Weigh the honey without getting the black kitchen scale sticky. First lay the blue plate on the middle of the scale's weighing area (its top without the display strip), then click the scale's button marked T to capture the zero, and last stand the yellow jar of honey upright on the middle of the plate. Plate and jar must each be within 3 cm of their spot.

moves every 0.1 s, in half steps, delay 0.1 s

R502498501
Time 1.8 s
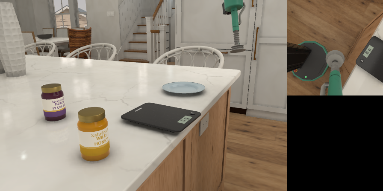C517 R565523436501593463400499493040e615398462

R499502514501504498500
R494508533504510498500
R489516555508518499500
R486520568514524501500
R485522573522526502500
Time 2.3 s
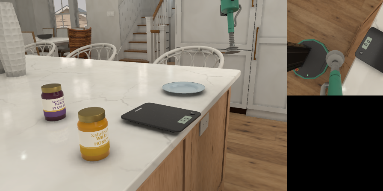C517 R563525444499594467400500503040e613399464

R485524573525526505500
R483524571526526506500
R485524573528526507500
R484526577526526509500
R484528580522528510500
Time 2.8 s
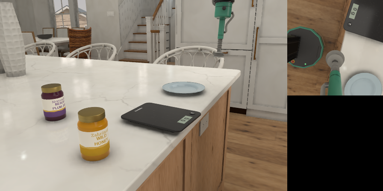C517 R558532463489599489404492525040e612399466

R484532587518528509500
R480536595512530507500
R479540599508528506500
R479542599505526507500
R481544600502526507500
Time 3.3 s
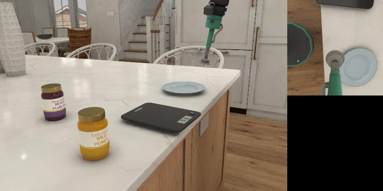C517 R552541486482598504414482548040e605405473

R480542597502524507500
R480546597503522505500
R482548596503520505500
R482550589503518505500
R483548579503516503500
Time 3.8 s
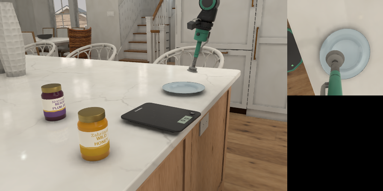C517 R546554511479597509426478564040e596416487

R486546561503512503500
R490538541
R496524520503504503500
R499508507502502501500
hold
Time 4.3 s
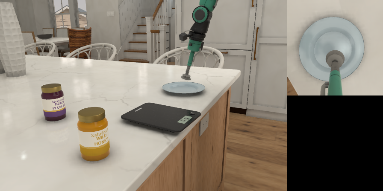C517 R543564523479597512431476569040e591428495

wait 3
R504498501
hold
R504498501
R504498501
hold
hold
R497528497499498502500
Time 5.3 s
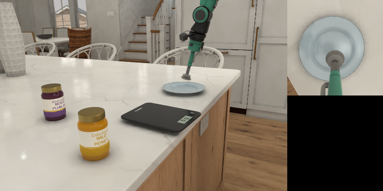C517 R543563523479597512431476569040e592428496

R488556496
R488564498
R488550506
R493536505
R497524503502500501460
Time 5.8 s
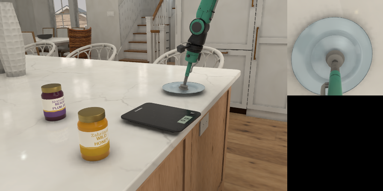C517 R540577523479597511431477568040e586439498

R499516502
R503512500
hold
R506504499
hold
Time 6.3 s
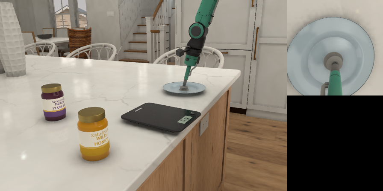C517 R540579523479597512431477568000e585442498

hold
hold
hold
R493486497500498503500
R487470487500496503500
R477454468502490504500
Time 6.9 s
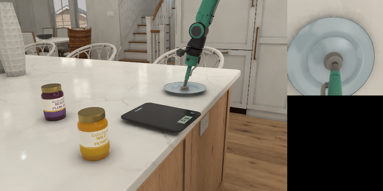C517 R540577522479597511430477568000e586440497

R470450445500484503500
R461456422500480500500
R453464408500476500500
R449474404500474500500
R449480404499474502500
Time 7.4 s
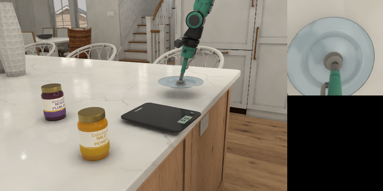C517 R532567506478597508421477557000e584433487

R447484403499476502500
R448488402499476502500
R450492400499476502500
R450496400499476502500
R447500400499476502500
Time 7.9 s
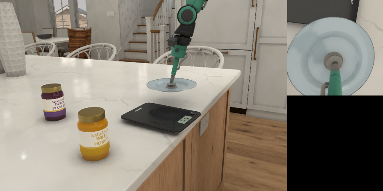C517 R519564480478598503410479538000e580433472

R448504402499478502500
R453510408499480502500
R457514416499482502500
R463520431499486502500
R470524448499490502500
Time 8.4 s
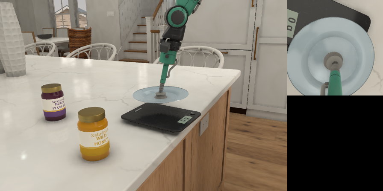C517 R506566452479598498404480519000e575443457

R481524466497494503500
R490522484499496504500
R494512495
R497504500
hold
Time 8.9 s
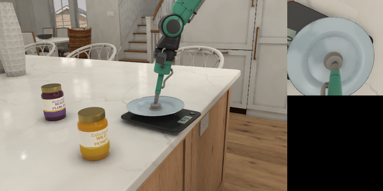C517 R503571446479598497403480515000e573449454

hold
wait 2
R493500502
R493502502
hold
hold
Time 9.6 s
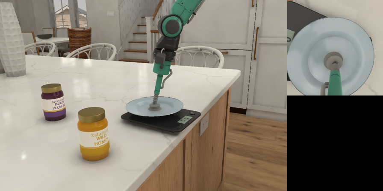C517 R502571446479598497403479515000e573449454

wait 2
R498502499
R501506496499498504500
R502508494
R502508494
R500508497
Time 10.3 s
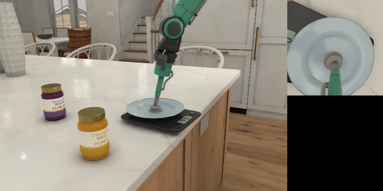C517 R503573445478597497403478514000e573449454

R497512500
R496512502
R499500502
hold
hold
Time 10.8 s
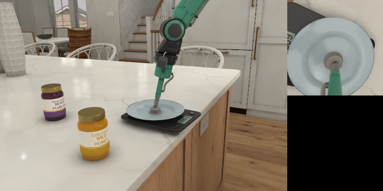C517 R503574444477597497403478514000e573451454

hold
R500500500
hold
R500502500500500500530
R499498502
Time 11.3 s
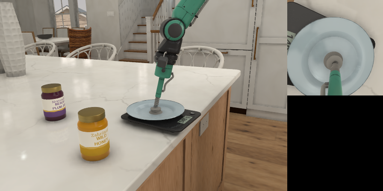C517 R503573444477597497403478514000e573450454

R499496502
hold
R504498501
hold
hold
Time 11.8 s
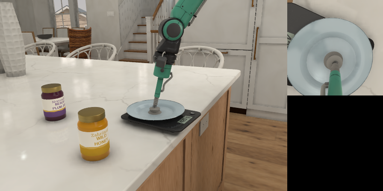C517 R502573444478597497403478514040e573449454

R513478503499500504500
R520458501500498510500
R530444498498498522500
R539448496497498529500
R545456495496498533500
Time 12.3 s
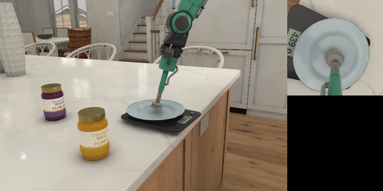C517 R506566444470595496405471513040e577439454

R545464492494498533500
R544472490494496533500
R544478490495496535500
R549486491495496535500
R549490491495496535500
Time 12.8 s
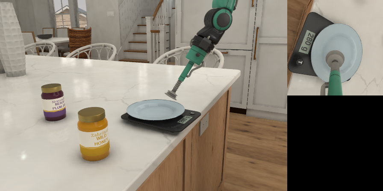C517 R517558442443582491418445513040e585428453

R550500489494496533500
R552510490494496533500
R543524491495496529500
R528530494495496525500
R513520497
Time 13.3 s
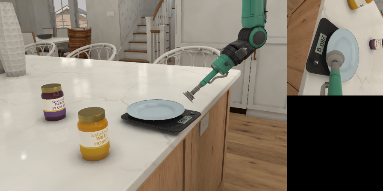C517 R530560440423563485436425514040e584437451

R504506501498500506500
hold
hold
hold
hold
R503498500
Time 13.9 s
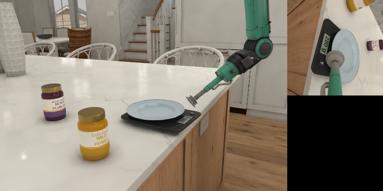C517 R532562439420557484441421514040e583444450

R504496501
Re515496497
hold
hold
hold
R503514503
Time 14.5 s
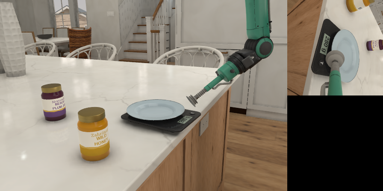C517 R532562439420557484441421514040e584443450

R503528505
R503534505500502500500
R502528504
R502524501
R502518501
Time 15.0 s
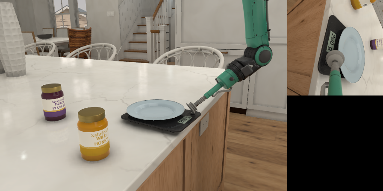C517 R532569440420557485441421515040e582450450

R502512501
hold
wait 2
R502506501
R502510501
R503510503
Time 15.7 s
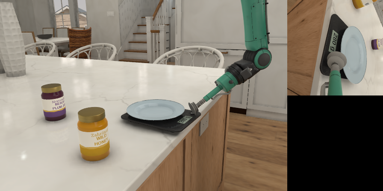C517 R531571440419557485441421515040e581452450

hold
R506508502
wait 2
R506512502
R506516502
hold
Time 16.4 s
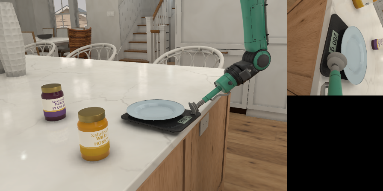C517 R531571440419557485441420515040e581453450

hold
hold
R513492500
R510472498501498498500
R494446485499496504500
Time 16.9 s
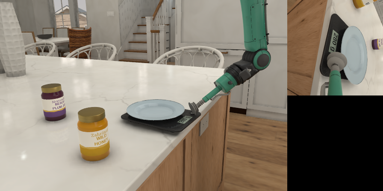C517 R532571440420558485440421515040e581453450

R474432471497494510500
R458436456497492513500
R444450445497490516500
R434464439496490517500
R431476439496490517500
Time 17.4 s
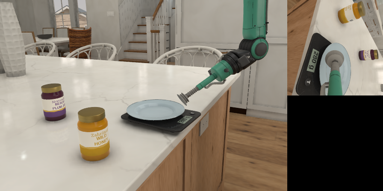C517 R520556427415548477449415513040e584444445

R428484439495492519500
R428492439493492518500
R427500438493492518500
R428504439495492516500
R433508446496494515500
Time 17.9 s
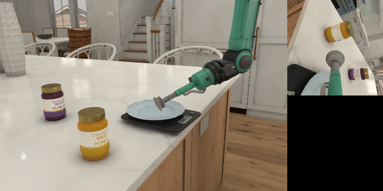C517 R500555411411533469462409514040e581455439

R441508452496494512500
R455508463497496507500
R468508476499498504500
R484504487
R497500497
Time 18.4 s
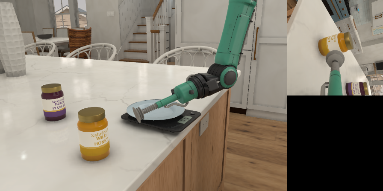C517 R489557402410526466468407515040e580465437

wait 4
R504498501
hold
hold
hold
R478506490
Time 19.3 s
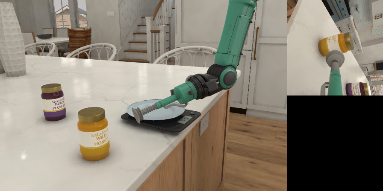C517 R489557402410526466467407515040e580465437

R452514477499498502500
R439518471
R443518475498498499460
R455512482
R470506489500500500500
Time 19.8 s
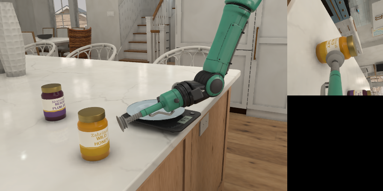C517 R477561396410526464467407515040e578477436

R478502492
R482502493
R487500494
R488498496
hold
